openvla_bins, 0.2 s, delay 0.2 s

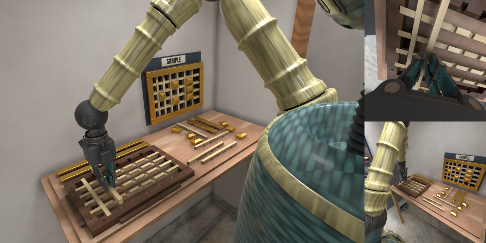R -244 192 702, 4 91 41, 75 -29 59, 11. Camera 533, -3 -91 -41

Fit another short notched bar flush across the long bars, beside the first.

128 129 128 128 128 128 1
